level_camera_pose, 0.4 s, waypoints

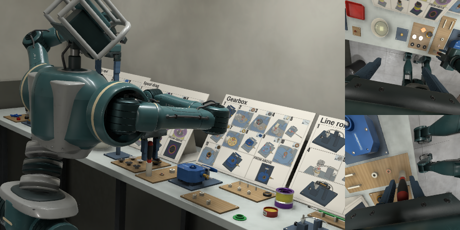R -54 537 1860, -1 100 0, -75 -1 -66, 37. L -232 285 2043, 0 100 0, 64 0 -76, 110. Base. Camera 1416, 1 20 98, 100 -5 0
R487634715499600500425499434037 L442571761500600500564500424110 B500500500

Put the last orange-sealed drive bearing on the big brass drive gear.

R488618715500600500432500427028
